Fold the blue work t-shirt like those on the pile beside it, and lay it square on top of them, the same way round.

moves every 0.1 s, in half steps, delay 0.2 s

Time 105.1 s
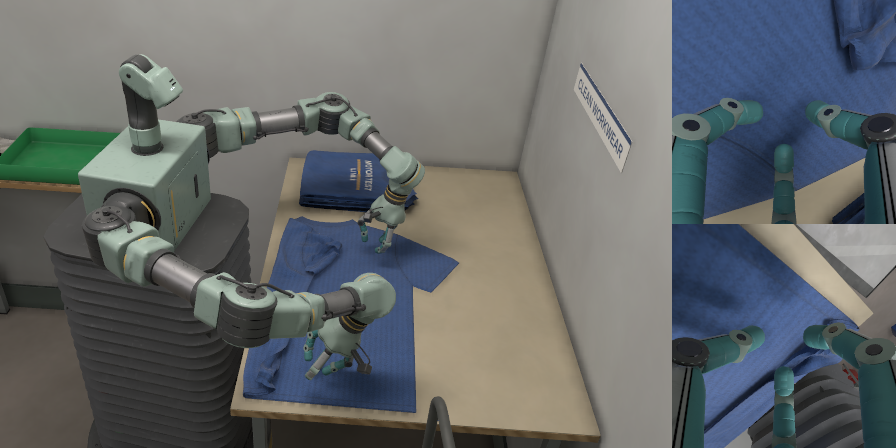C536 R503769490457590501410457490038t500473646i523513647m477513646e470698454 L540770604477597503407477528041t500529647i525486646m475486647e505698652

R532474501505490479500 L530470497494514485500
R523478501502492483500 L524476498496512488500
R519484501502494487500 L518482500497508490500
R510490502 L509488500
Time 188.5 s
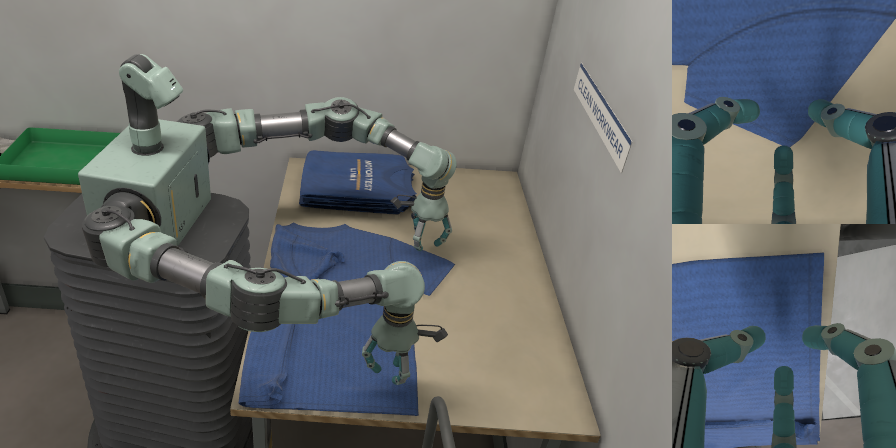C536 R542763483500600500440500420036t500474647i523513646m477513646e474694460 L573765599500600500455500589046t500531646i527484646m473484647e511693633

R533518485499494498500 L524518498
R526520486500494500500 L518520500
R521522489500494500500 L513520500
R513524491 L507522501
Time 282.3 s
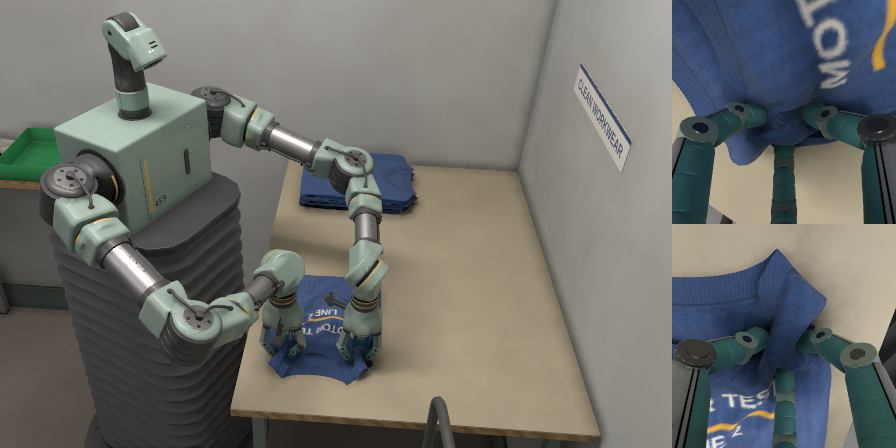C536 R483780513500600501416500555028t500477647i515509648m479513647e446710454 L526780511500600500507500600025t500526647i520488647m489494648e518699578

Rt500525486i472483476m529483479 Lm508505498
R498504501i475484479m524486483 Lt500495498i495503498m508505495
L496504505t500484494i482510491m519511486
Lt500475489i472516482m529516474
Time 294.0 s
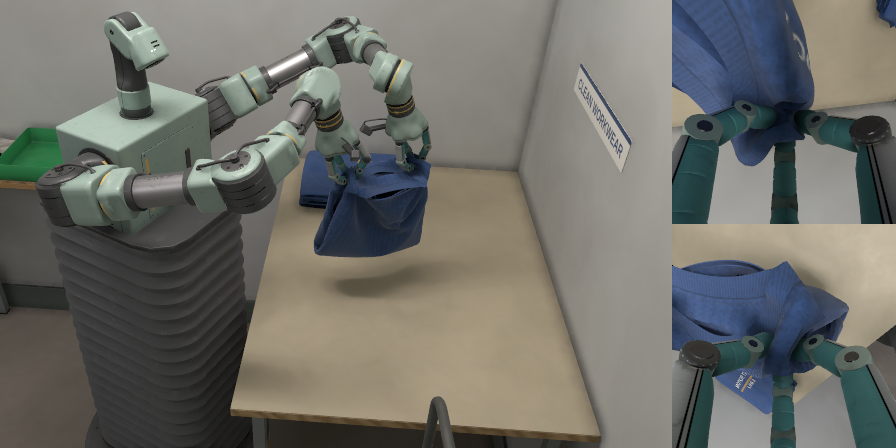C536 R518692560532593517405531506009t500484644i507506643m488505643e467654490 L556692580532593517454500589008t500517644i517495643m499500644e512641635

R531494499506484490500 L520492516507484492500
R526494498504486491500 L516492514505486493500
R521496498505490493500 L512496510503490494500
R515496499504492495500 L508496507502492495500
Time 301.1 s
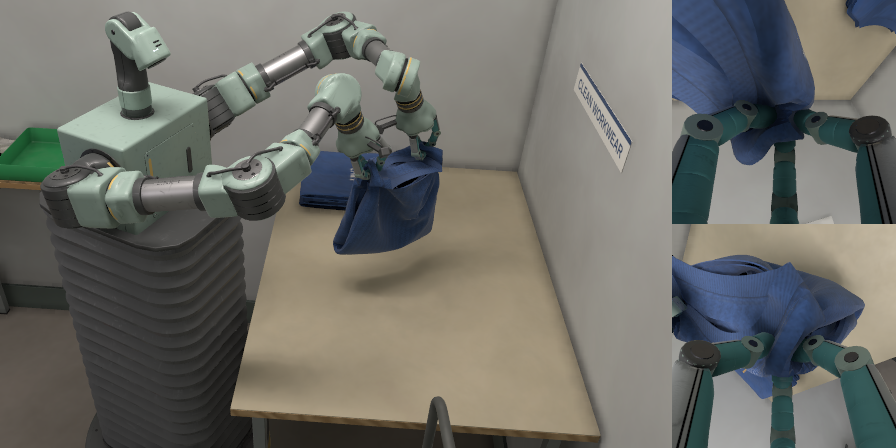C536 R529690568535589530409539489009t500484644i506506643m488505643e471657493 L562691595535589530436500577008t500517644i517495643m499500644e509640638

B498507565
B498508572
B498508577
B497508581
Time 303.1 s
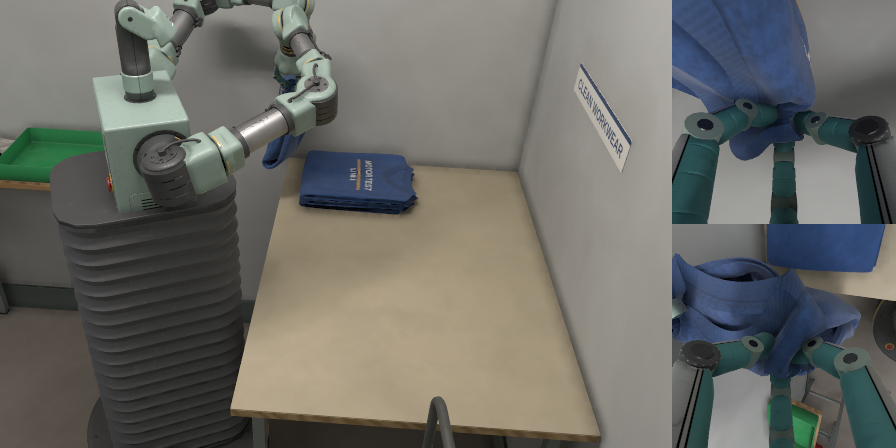C536 R480690675502589546446539425009t500484644i504506642m487504643e496658582 L483690718502589546400500505007t500516644i517496643m499500644e413640708

hold
hold
hold
hold
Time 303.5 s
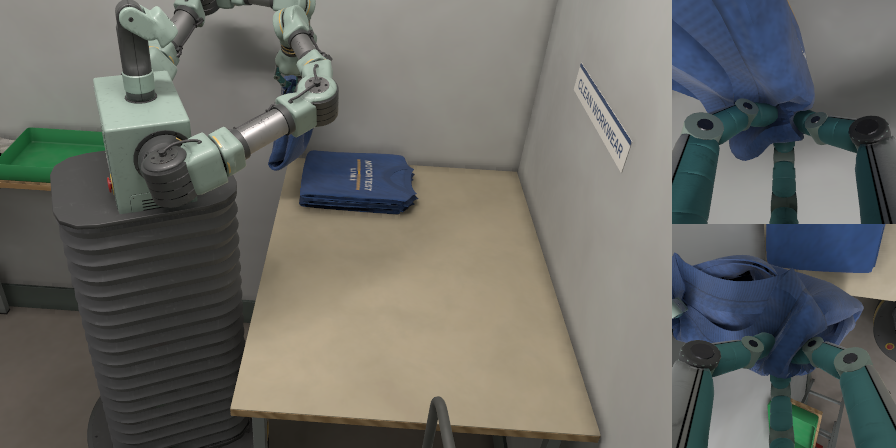C536 R481690675502589546446539425009t500484644i504506642m487504643e496658582 L483691718502589546400500505007t500516644i517496643m499500644e413640708

hold
hold
hold
hold
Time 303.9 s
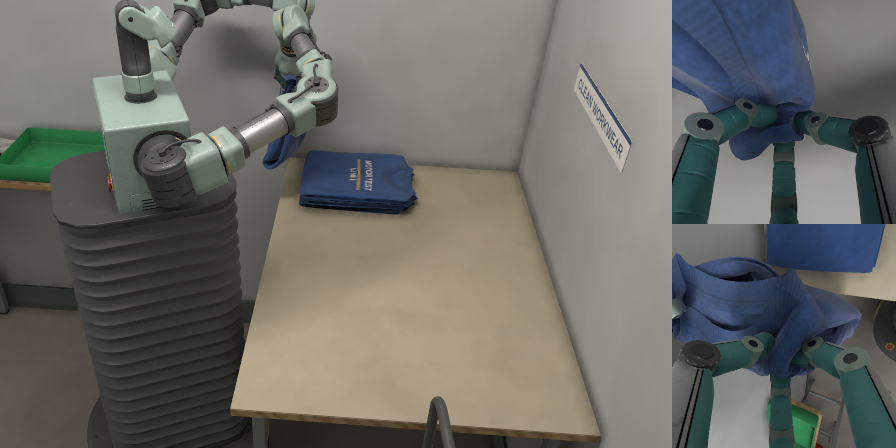C536 R480690675502589546446539425009t500484644i504506642m487504643e496657582 L483690718502589546400500505007t500516644i517496643m499500644e413640708

hold
hold
hold
hold
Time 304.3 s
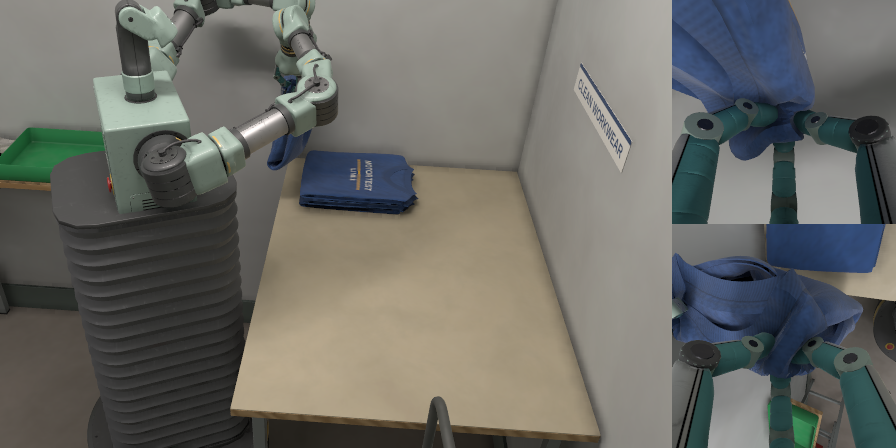C536 R481690675502589546446539425009t500484644i505506642m487504643e496658582 L483690718502589546400500505007t500516644i517496643m499500644e413640708

hold
hold
hold
hold
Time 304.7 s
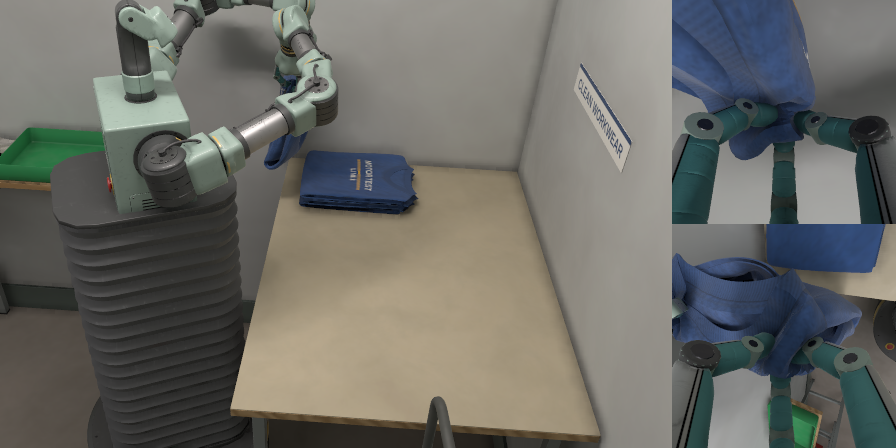C536 R480690675502589546446539425009t500484644i505506642m487504643e496658582 L483690718502589546400500505007t500516644i517497643m499500644e413640708

hold
hold
hold
hold
hold
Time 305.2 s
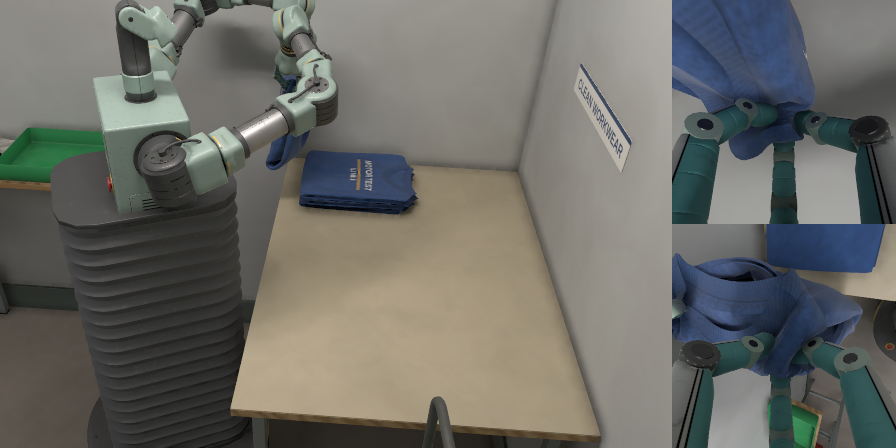C536 R481690675502589546446539425009t500484644i505506642m487504643e496658582 L483690718502589546400500505007t500516644i518497643m499500644e413640708

hold
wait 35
R498504496e499510503 L498502496e506510499
R498518496e499524503 L498518496e506526499
R498538496e499544503 L498538496e506544499
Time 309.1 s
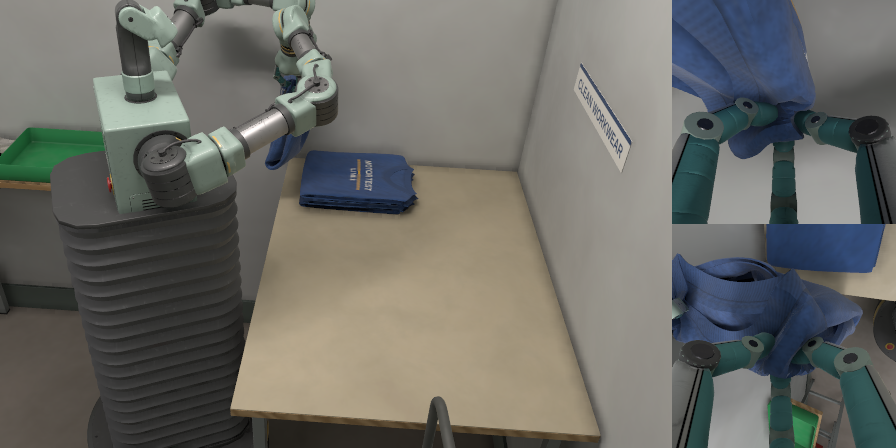C536 R481690675502589546446539425009t500484644i505506642m487504643e496658582 L483690718502589546400500505007t500516644i518497643m500500644e413640708

R500554496e499558503 L498554496e507560501
R500560496e499564503 L498560496e505566502
R500556496e499562503 L498556496e504564500
R498544496e497552504 L498542496e505554497
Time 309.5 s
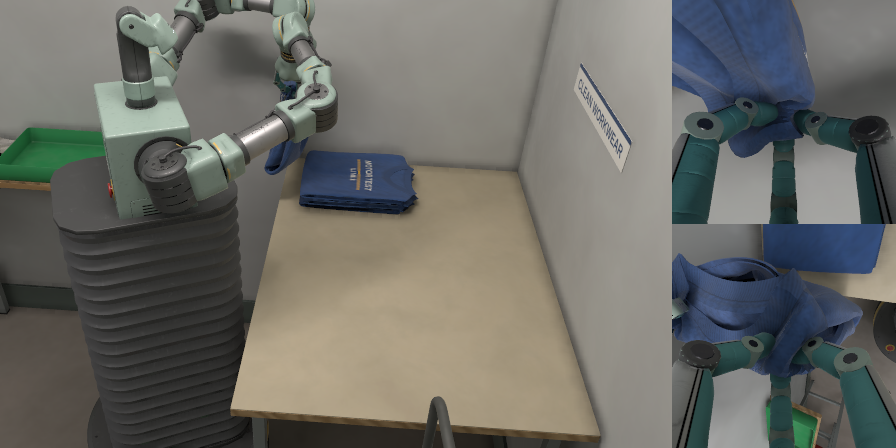C536 R480696675502589546446539425009t500484644i505506642m487504643e496663582 L483696718502589546400500505007t500516644i518497643m500500644e414645708

L498522496
hold
hold
hold
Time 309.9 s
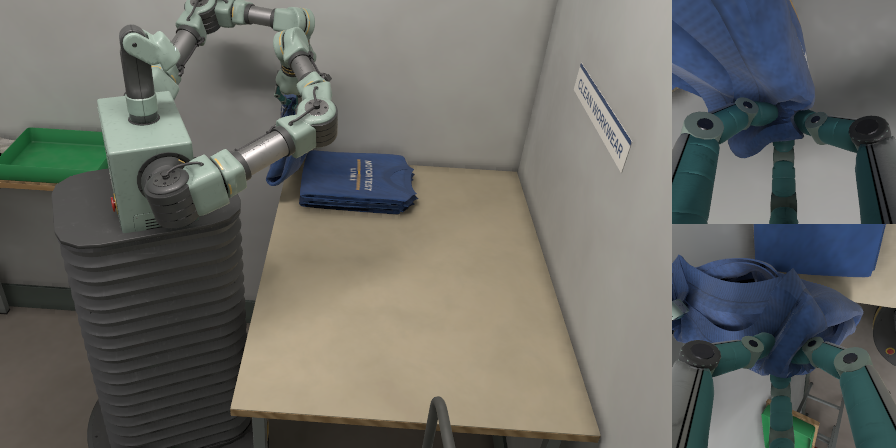C536 R481704675502589546446539425009t500484644i505506642m487504643e496671582 L483705718502589546400500505007t500516644i518497643m500500644e413654708

hold
hold
hold
hold
hold
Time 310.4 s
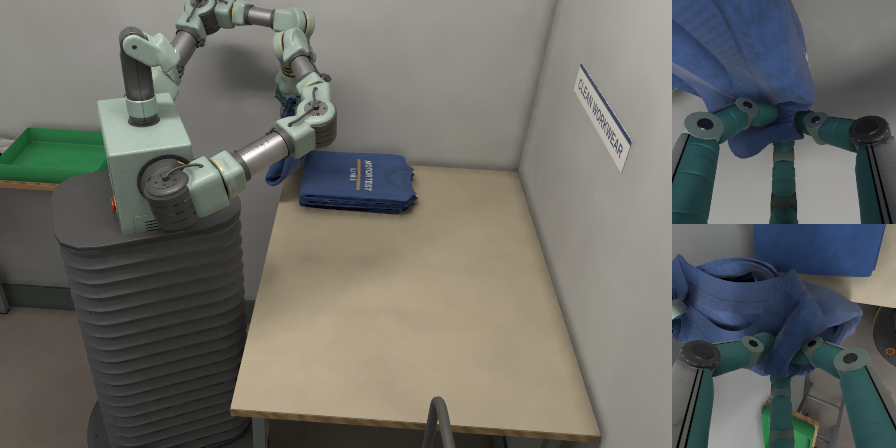C536 R481704675502589546446539425009t500484644i505506642m487504643e496671582 L483704718502589546400500505007t500516644i518497643m500500644e413654708

R502498495500502500500 L502498495
R504500495 L506498494500502500500
R511500494500504500500 L513498495
R517502493 L518500495
R524502494 L522502495
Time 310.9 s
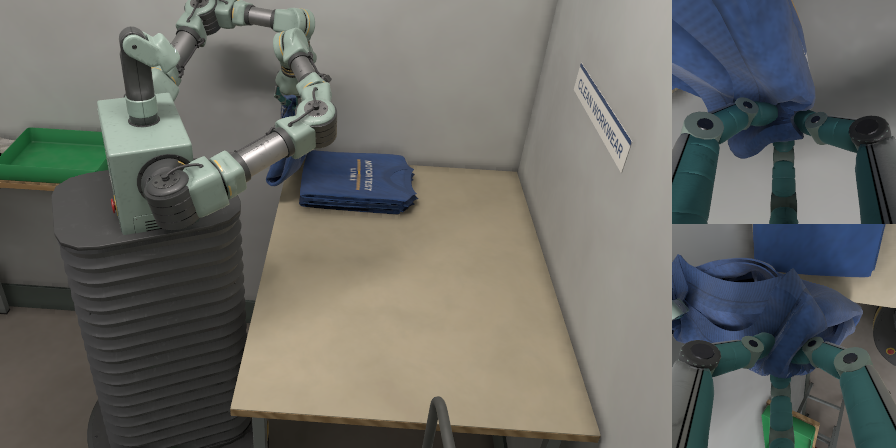C536 R481705675502589545446539426009t500484644i505506642m487504643e496671582 L484705718502589546400500505007t500516644i518497643m500500644e414654708

R528504494 L527504495
R533506494 L530506493
R535510493 L533508494
R535512493 L535510493
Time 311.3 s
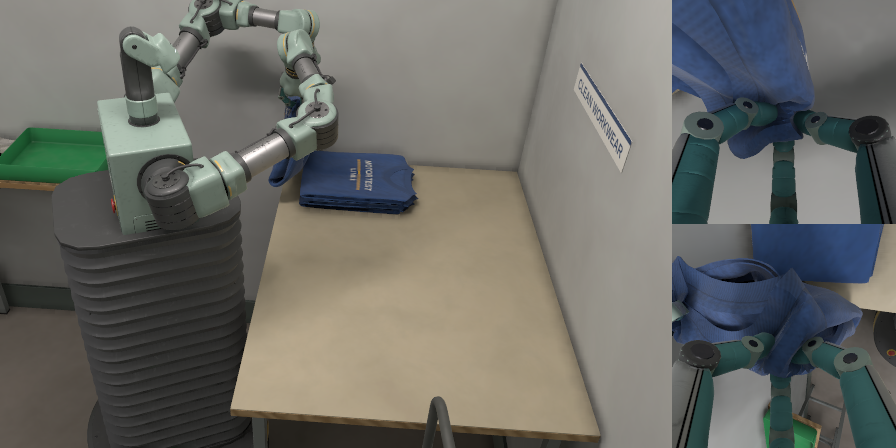C536 R484705674503589545445539426009t500484644i505506642m487504643e497672581 L487705717502589545400500506007t500516644i518497643m500500644e417654707

R533512494 L535512493
R531514495 L533514494
R531516495 L531516495
R530520493 L529520496
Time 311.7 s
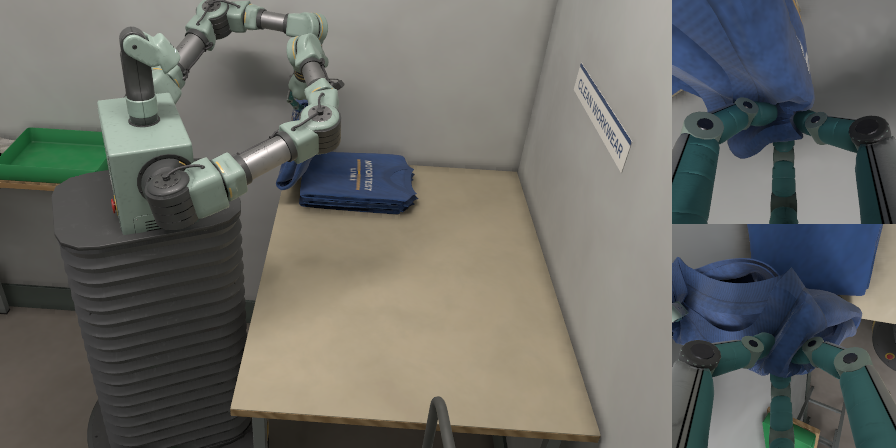C536 R490708674503589545445539426009t500484644i505506642m487504643e499674580 L493707717502589545400500506007t500516644i518497643m500500644e422655705

R528522494 L528522494
R528524494 L528524494
R528524494 L528524494
R528524494 L528524494
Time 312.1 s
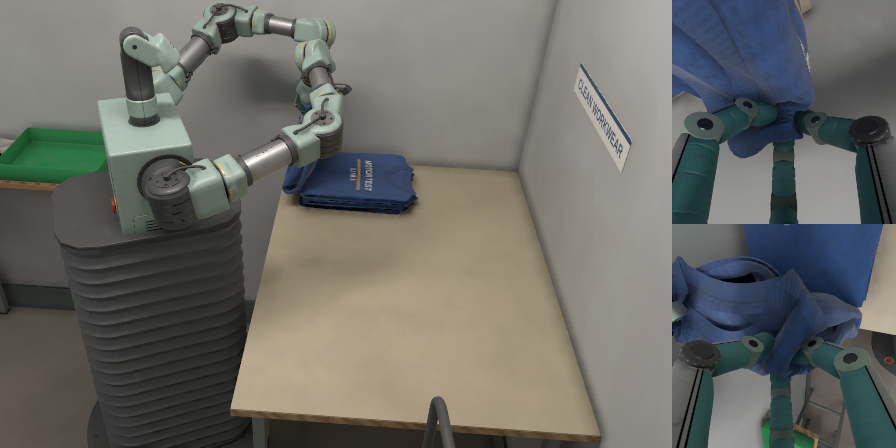C536 R495711674503589545445539426009t500484644i505506642m487504643e500676579 L498711717502589545400499506007t500516644i518497643m500500644e427658704

R528524494 L529522496
R528524494 L528522497
R528524494 L527522495
R528524494 L527524495
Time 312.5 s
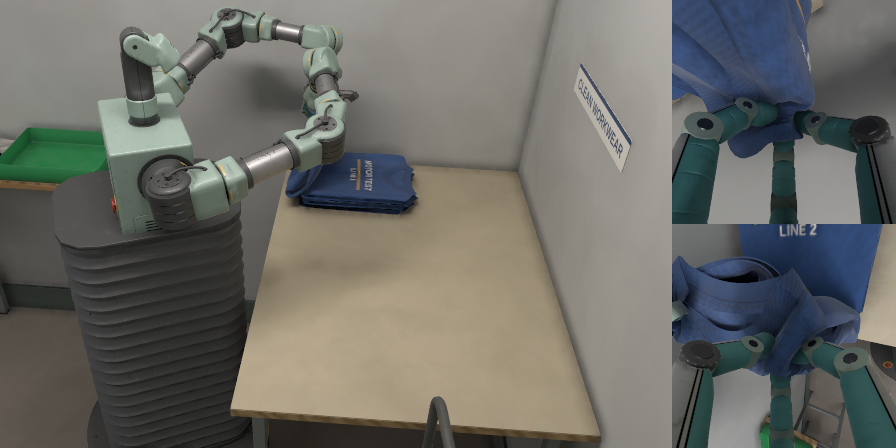C536 R500715673503589545445539426009t500484644i505506642m487504643e501679578 L503715716502589545400499506007t500516644i518497643m500500644e432661702

R527524495 L528522494
R527522495 L527522495
R525520496 L525520496
R522516495 L520518496
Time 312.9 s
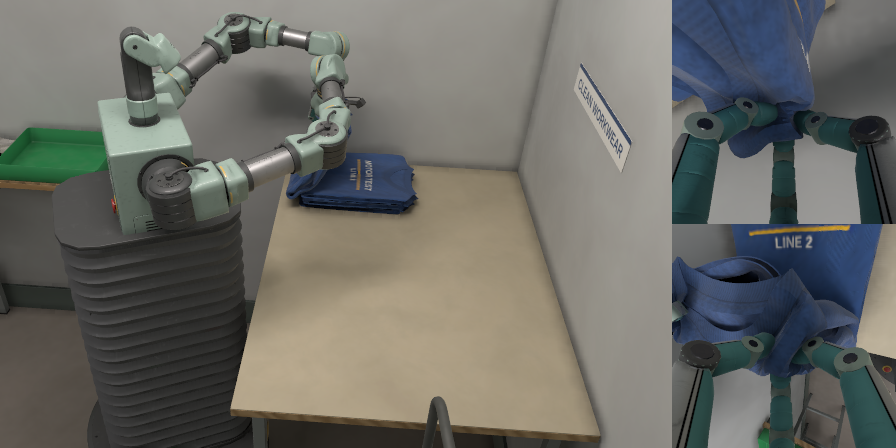C536 R505720673503589545445539426009t500484644i505506642m487504643e502682577 L508720716502589545400499506007t500516644i518497643m500500644e437664700

R516514496 L518514495
R512510496 L512508496
R507508496 L507506496
hold
